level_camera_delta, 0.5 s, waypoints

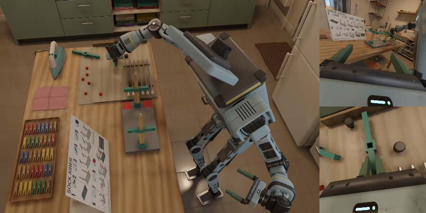R -285 1351 1612, -9 76 64, 99 1 14, 16. L 349 1198 606, -83 1 56, 56 0 83, 110. Base. Camera 1384, 1 76 65, 100 -2 0

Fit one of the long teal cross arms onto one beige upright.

R505419428500494500484 L500500500 B500500500
